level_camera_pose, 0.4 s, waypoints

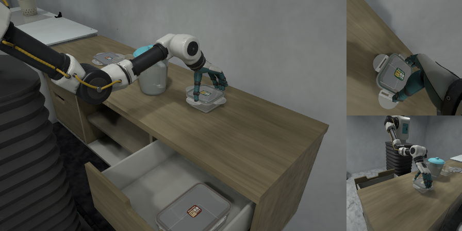R 123 489 906, 13 99 -11, 70 -1 71, 96, tips 15 -16 121, 21 109 122, 4 109 123, -12 105 122, -28 103 103. Camera 1379, 0 54 84, 100 0 0
R531622476513599489570499571096t500500500i500500500m500500500r500500500l500500500

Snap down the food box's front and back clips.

R531623476513599489570499571095t501505501i499496501m500497501r500498500l500499500
